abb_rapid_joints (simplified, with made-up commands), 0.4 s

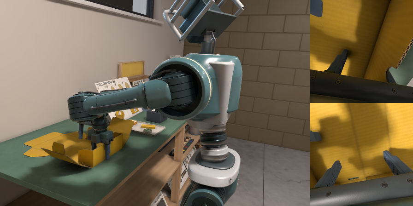R joints 67 6 -71 44 71 -78 -55, 590 -52 42, 1 17 -99, 100 -2 0, 100. L joints 74 14 -101 78 79 -73 -24, 460 27 16, -3 0 -100, -100 2 3, 61. Torso joints 449. Base. Camera -160 870 526, 38 -89 -24, -91 -40 5
T_ROB_R: MoveAbsJ [66.8,6.1,-71.4,43.5,70.7,-78.1,-55.0], v10, fine, tool0;
T_ROB_R: g_MoveTo 99.8;
T_ROB_L: MoveAbsJ [74.2,13.5,-101.4,77.9,79.5,-73.4,-23.7], v10, fine, tool0;
T_ROB_L: g_MoveTo 61.3;
Set_torso [448.7];
Set_base [0.0,0.0,0.0];

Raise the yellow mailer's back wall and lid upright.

T_ROB_R: MoveAbsJ [70.3,2.2,-73.5,28.8,67.4,-79.6,-63.0], v200, fine, tool0;
T_ROB_L: MoveAbsJ [72.7,12.4,-101.7,74.5,80.3,-72.9,-25.9], v40, fine, tool0;
T_ROB_L: g_MoveTo 62.2;
Set_torso [447.2];
Set_base [0.1,-0.1,0.0];
